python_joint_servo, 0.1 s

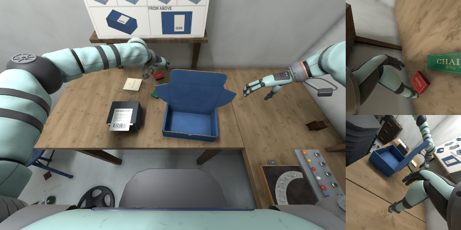R joints 34 83 -22 101 145 -83 -38, 442 -327 138, 1 8 -100, 18 98 8, 70, tips 13 -2 105, 18 80 105, 3 81 105. L joints 87 40 -84 71 83 -40 -2, 667 70 72, 38 18 -91, -43 90 0, 71, tips 12 3 105, 18 -81 105, 3 -81 106. Torso joints 228. Base. Head 0 52. Camera 141 -1 515, 50 0 -87, 0 -100 0
right.servo_j([0.590, 1.445, -0.393, 1.766, 2.529, -1.451, -0.657])
right.gripper.move(0.070)
right.move_thumb(0.013, -0.002, 0.105)
right.move_index(0.018, 0.080, 0.105)
right.move_middle(0.003, 0.081, 0.105)
left.servo_j([1.517, 0.692, -1.461, 1.246, 1.457, -0.690, -0.043])
left.gripper.move(0.071)
left.move_thumb(0.012, 0.003, 0.105)
left.move_index(0.018, -0.081, 0.105)
left.move_middle(0.003, -0.081, 0.106)
torso.move(0.228)
base.move(0.000, 0.000, 0.000)
head.move(0.001, 0.906)

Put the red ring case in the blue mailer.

right.servo_j([0.590, 1.444, -0.393, 1.767, 2.528, -1.450, -0.657])
right.gripper.move(0.069)
right.move_thumb(0.013, -0.001, 0.105)
left.servo_j([1.506, 0.683, -1.459, 1.224, 1.460, -0.679, -0.065])
